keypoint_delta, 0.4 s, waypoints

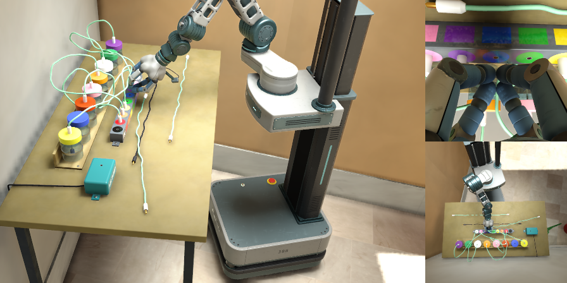R -244 967 1580, -66 75 2, -54 -46 -70, 8, tips 0 -14 157, 14 0 158, 0 13 157, -13 0 157. Base. Camera 1049, 4 61 79, 100 -6 0

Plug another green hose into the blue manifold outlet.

R530488504514511520491494487t500489500i511500500m500511500r489500500 B500500500
